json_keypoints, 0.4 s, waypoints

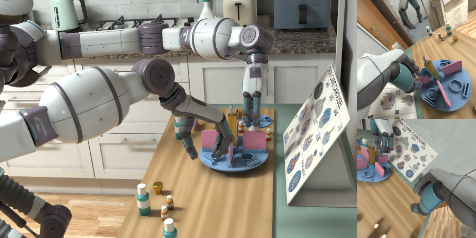R 802 -294 213, -1 0 -100, 95 30 -1, 38, tips 21 29 153, 34 87 155, 9 87 155. L 909 24 149, 0 -6 -100, -6 100 -6, 15, tips 21 -40 153, 34 -75 155, 9 -76 154. Base. Camera 963 -1377 821, -18 89 -42, 98 16 -8
{"right": {"points": [803.3, -294.0, 332.9, 774.7, -302.9, 213.1, 829.7, -285.4, 212.6], "thumb": [21.5, 28.7, 153.0], "index": [33.8, 86.6, 154.6], "middle": [9.5, 87.0, 154.8]}, "left": {"points": [908.5, 30.4, 268.9, 907.5, 41.0, 148.1, 909.7, 6.2, 150.1], "thumb": [21.3, -40.2, 153.1], "index": [34.0, -75.3, 154.6], "middle": [9.3, -75.8, 154.2]}, "base": [0.0, 0.0, 0.000]}

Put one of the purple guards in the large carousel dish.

{"right": {"points": [803.4, -292.8, 333.1, 774.8, -301.9, 213.4, 829.8, -284.4, 212.8], "thumb": [21.6, 28.5, 153.0], "index": [33.8, 86.4, 154.8]}, "left": {"points": [864.1, 130.7, 295.2, 858.2, 139.2, 174.4, 876.8, 109.6, 176.4], "thumb": [21.4, -39.8, 153.1], "index": [34.0, -75.4, 154.6], "middle": [9.3, -75.9, 154.1]}, "base": [0.1, 0.1, 0.000]}
